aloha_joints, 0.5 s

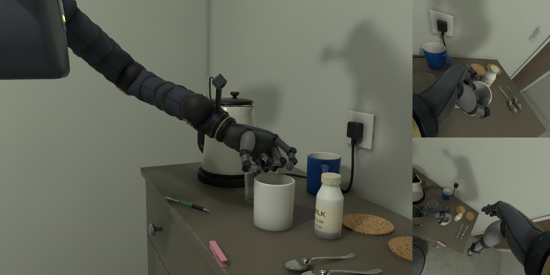R joints 6 135 32 129 -63 61 -124, 385 -214 1461, 0 0 -100, 100 0 0, 96, tips 15 -12 123, 21 106 124, 4 106 125, -13 107 122, -28 104 102. L joints 50 23 -87 97 2 -33 126, 499 -124 1064, -1 -81 -59, -100 1 1, 36, tips 15 -12 111, 15 -82 112, 6 -44 74, -10 -42 64, -22 -40 58. Torso joints 925. Camera 107 -774 1277, 35 92 -19, 93 -35 0
[0.867, 0.403, -1.526, 1.694, 0.028, -0.582, 2.194, 0.37, 0.015, -0.012, 0.111, 0.015, -0.082, 0.112, 0.006, -0.044, 0.074, -0.010, -0.042, 0.064, -0.022, -0.040, 0.058, 0.104, 2.359, 0.551, 2.251, -1.103, 1.071, -2.158, 1.00, 0.015, -0.012, 0.123, 0.021, 0.106, 0.124, 0.004, 0.106, 0.125, -0.013, 0.107, 0.122, -0.028, 0.104, 0.102, 0.925]

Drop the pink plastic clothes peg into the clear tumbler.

[1.030, 0.322, -1.673, 1.817, 0.206, -0.918, 2.074, 0.18, 0.017, -0.024, 0.107, 0.017, -0.068, 0.108, 0.006, -0.044, 0.074, -0.010, -0.041, 0.065, -0.021, -0.040, 0.059, 0.104, 2.357, 0.548, 2.253, -1.106, 1.070, -2.158, 1.00, 0.015, -0.012, 0.123, 0.021, 0.106, 0.124, 0.004, 0.106, 0.125, -0.013, 0.107, 0.122, -0.028, 0.104, 0.102, 0.926]
